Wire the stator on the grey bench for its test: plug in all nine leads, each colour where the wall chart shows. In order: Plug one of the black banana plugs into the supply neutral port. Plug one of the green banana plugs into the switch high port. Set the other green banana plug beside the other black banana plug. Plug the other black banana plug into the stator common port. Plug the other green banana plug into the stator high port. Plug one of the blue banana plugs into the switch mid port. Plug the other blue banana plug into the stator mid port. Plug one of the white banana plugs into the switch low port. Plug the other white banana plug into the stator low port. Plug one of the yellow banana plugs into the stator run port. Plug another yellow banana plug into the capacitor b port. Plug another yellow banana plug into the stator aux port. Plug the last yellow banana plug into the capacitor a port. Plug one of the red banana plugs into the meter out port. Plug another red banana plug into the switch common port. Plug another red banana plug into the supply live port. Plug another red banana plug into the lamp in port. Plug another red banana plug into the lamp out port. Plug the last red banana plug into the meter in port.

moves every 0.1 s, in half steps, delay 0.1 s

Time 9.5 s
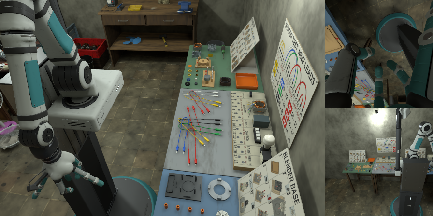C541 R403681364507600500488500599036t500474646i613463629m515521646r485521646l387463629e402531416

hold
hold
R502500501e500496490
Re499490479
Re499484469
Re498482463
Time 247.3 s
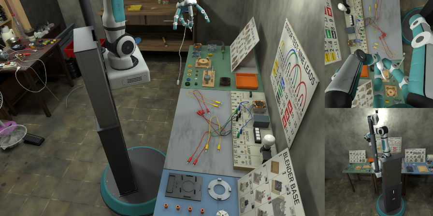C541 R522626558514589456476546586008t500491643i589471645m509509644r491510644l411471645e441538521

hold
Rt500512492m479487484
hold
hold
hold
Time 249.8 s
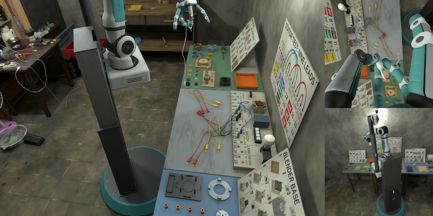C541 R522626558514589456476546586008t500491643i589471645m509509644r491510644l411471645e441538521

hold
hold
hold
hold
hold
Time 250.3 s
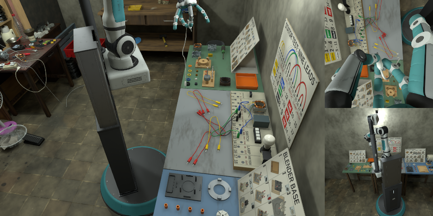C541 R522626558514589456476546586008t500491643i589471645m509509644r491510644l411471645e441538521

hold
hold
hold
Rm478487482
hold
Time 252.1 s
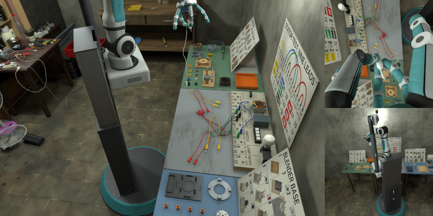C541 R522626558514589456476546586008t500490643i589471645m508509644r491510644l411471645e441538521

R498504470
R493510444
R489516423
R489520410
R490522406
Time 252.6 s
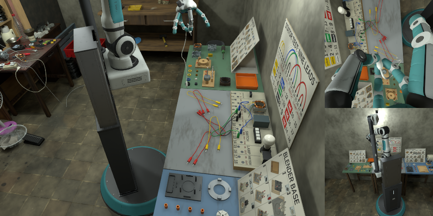C541 R521629548514589457476546586008t500490644i589471645m508509644r491510644l411471645e436538517

R490522406501502498500
R492524410511512496500
R495528412518522494500
R500532412520526490500
R505538412519526489500
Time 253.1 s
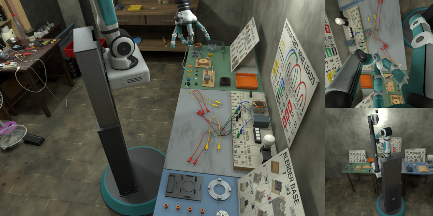C541 R519636523513592463484539591008t500490644i589471645m508509644r491510644l411471645e424539512

R513548419516524489500
R525558428516524489500
R537564440517526491500
R546566447519528492500
R551566454521530493500
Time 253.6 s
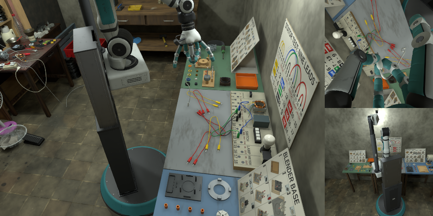C541 R523650503514596476510523597008t500490644i589471645m508509644r491510644l411471645e427538517

R555568459521530493500
R558568464521530493500
R559570467521530496500
R560570468521530496500
R560568468521530496500
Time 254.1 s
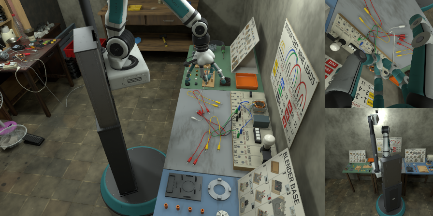C541 R538669493514599491538503592008t500490644i589471645m508509644r491510644l411471645e455540513

R559568470521530499500
R559570473523530500500
R560572475522530502500
R557572479520530500500
R555574485518528504500
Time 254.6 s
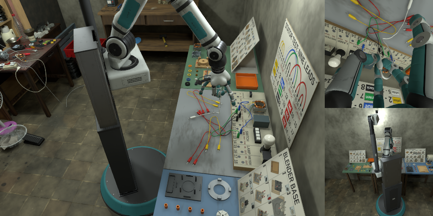C541 R555689485513599508563486576008t500490644i589471645m508509644r491510644l411471645e481552502

R554574489516526505500
R551574494516520502500
R547572498513516500500
R544574502507510498500
R544578502
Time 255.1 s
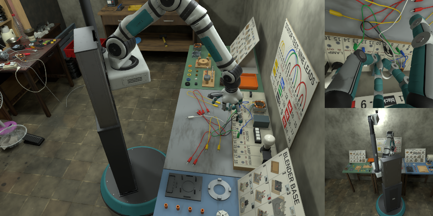C541 R570710482513597520579478558008t500490644i589471645m508509644r491510644l411471645e500570493

R540578498
R534574496
R524564496
R515548494
R505526496
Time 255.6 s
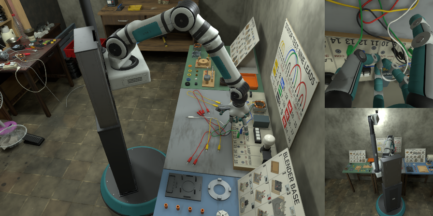C541 R580730481514597520579477556008t500490644i589471645m508509644r491510644l411471645e512590490

hold
hold
hold
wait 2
R498496503
hold
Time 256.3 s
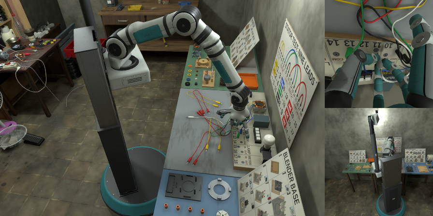C541 R581734480514597520579477556008t500490644i589471645m508509644r491510644l411471645e513593489

R498496503
hold
hold
hold
R500508500492498497500t499513491m477485480r523486481
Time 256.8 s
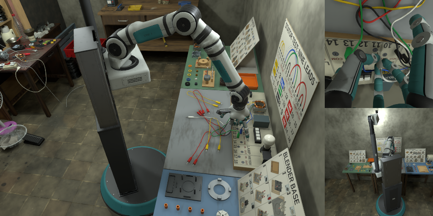C541 R581734481514597520579477556008t500490644i589471645m508509644r491510644l411471645e513592489

R502514501485498496500t499515489m476484478r524485479
R500512503490500497500t499516489
R499506502t499516489m476483478
R497504500t499516489
R497504500t499516489
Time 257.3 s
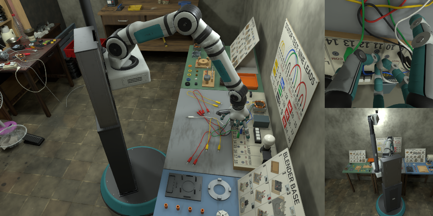C541 R582737481516598514578479558007t500490643i589471645m508509643r491510643l411471645e514593491

R497506500
R497506500
R499508502
R500510500
hold
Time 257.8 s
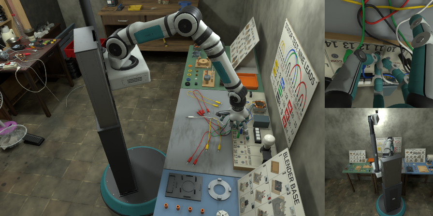C541 R582738481516598514579479558007t500490643i589471645m508509643r491510643l411471645e514594491

hold
R499502502
hold
hold
hold
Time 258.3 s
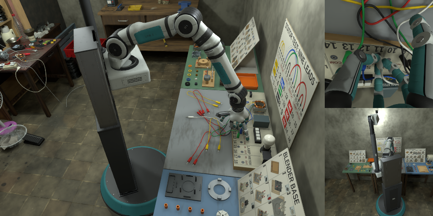C541 R582739481516598514579479558007t500490643i589471645m508509643r492510643l411471645e515595491

hold
hold
R499502502
R497506500
R497510500
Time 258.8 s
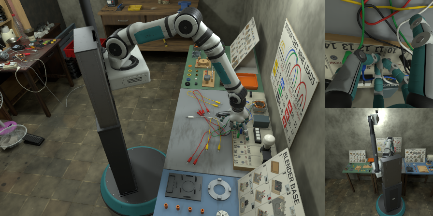C541 R582740481516598514579479558007t500490643i589471645m508509643r492510643l411471645e515595491

R496514499t500523482m485482485r514483485
R493518499
R490520500499500502500
R496520499
R500518500
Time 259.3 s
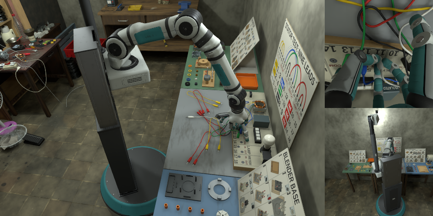C541 R581742480516598513578479558007t500492642i589471645m509509644r491509643l411471644e515597491

R497520500
R496522499
R494522501
R494522501
hold
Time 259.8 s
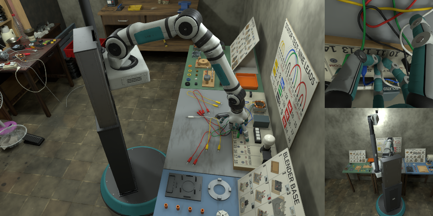C541 R581742480517598512578479559006t500493641i589471645m510509644r490510643l410472644e515597491

hold
R497510500t500517487i502499499m485485486r514485487l498499500
R499500502t500505496i511496494m492494494r507494495l494497497
R499500502t500490503i513496492m500505501r500505501l487495493
R497500500t500485505i517495489m503509503r497509503l485494491
R497498500t500484505i514496490m504511503r496510503l487495491
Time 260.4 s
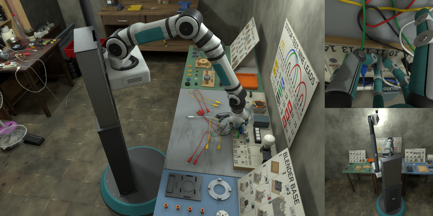C541 R581742480516598512579480559011t500489643i599468640m511510644r490511644l402468641e515597491

R497492500t500490503i512496491m504509502r496508503l488496491
R496486499m502503501r498503501l491497493
R497478500502500501500t500496502
R500466500504500508500t500500501r501499500
R500458500506498518500t500502500
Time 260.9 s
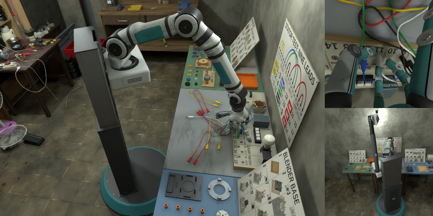C541 R581739481514598514579480558032t500475647i612464630m514519647r486519647l388463630e515595491

R499450502509496527500
R496446505510496533500
R494442508510498533500
R491442511509498530500
R490440513505498519500
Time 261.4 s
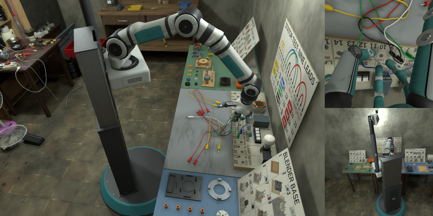C541 R580724482488597522581496559030t500477647i612464630m514519647r487518647l389464631e515595491

R486444515t500499500r499501500
R470466519496506502500t500497500m502502500r498503500
R452494526493514502500
R436510534490520503500
R420514541488526503500t500499500r499501500
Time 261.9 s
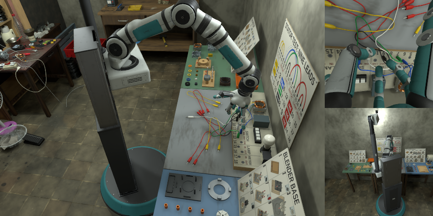C541 R572716487483596521584503554034t500475647i612464630m515520647r485521647l389464631e512587494

R404516549482530504500
R394518555479532504500
R389520558482534504500
R387522557486538502500
R391528552487540500500
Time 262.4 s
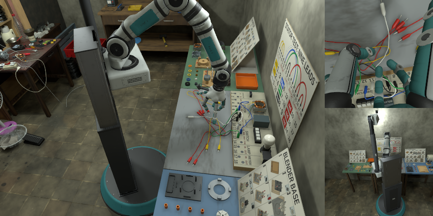C541 R545722501485598510596512524036t500474647i612464630m516521647r485521647l389464631e505572503

R399538548487538500500
R422552538489534501500
R445562528490528500500
R464558517493514499500
R476546512494504501500
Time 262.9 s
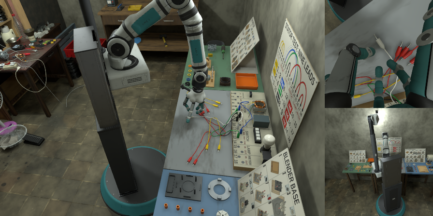C541 R523736512488599503599513492036t500474647i612464630m516521647r485521647l389464631e506573511

R486524505497500500500
R494506501
hold
hold
hold
hold
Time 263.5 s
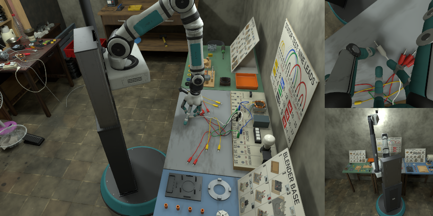C541 R521740513487599501599513492036t500474647i612464630m516521647r485521647l389464631e510578513

R498500499
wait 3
R495514504500506500500
R493530509500510500500
R494536508
R499530502
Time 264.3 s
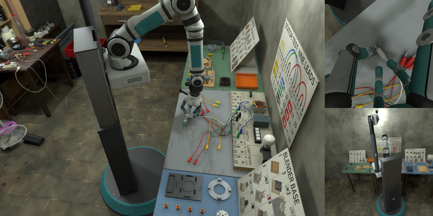C541 R520744514487599502598513488036t500474647i612464630m516521647r485521647l389464631e512581514

R501522498500502500500
R504516498t500502500m498498500r501498500
R504510498t500506500m496496500r503496500
R498506499t500501500m496497500
R496506499t500502499m499500500r501500500
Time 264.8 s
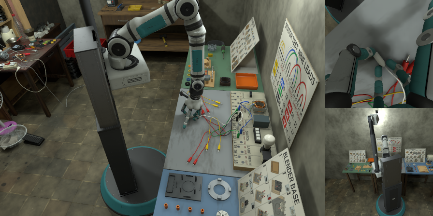C541 R522749514487599502598513486032t500476647i612464630m515518646r485519646l389464631e515586514

R493506499t500503498i499500501m499500499r501500499l501500500
Ri497501502r500501499l502501502
R490504500t500504499i496501503m498498500r501499500l503501503
Ri497501503m499498500r500499500
R493504499i494502505m499498500r501499500l501501501
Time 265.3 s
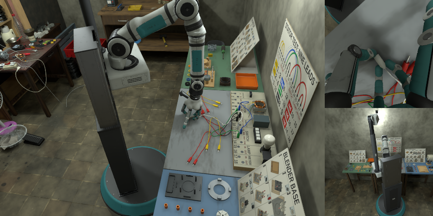C541 R521750514488599502598513486027t500479646i608465633m513517646r487517645l392465634e515586514

R490504500
Ri497501502l501500501
R494502498501504506500
R495502496502508514500i499500500m499499500
R498500496502512517500t500501500i498501501
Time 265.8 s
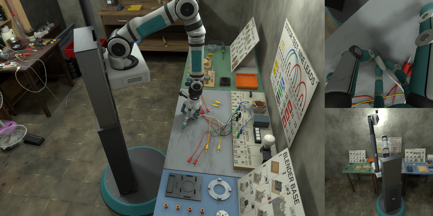C541 R520749514486599502598514485024t500481645i603466637m512516646r488517645l393465635e515586514

R498500496504512518500
R498500496505512516500
R498500496505512516500t500502499m498501500
R498500496503512515500
R499500494505512516500r499500501
